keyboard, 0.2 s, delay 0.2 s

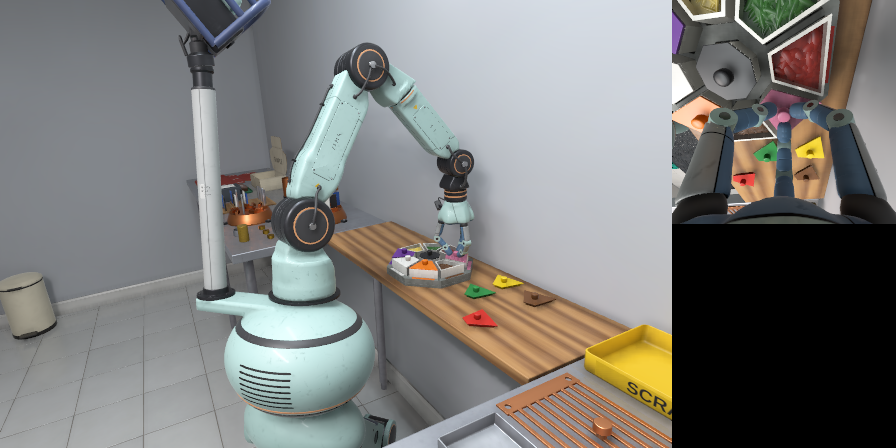R 300 450 1108, 1 100 0, 98 -1 -21, 18, tips 0 -18 145, 14 8 145, -14 9 145. Camera 512, -3 29 96, 100 9 0

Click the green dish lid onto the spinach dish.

> r10 s3 z10 thumb 0 -1 0 index 1 0 0 middle -1 1 0
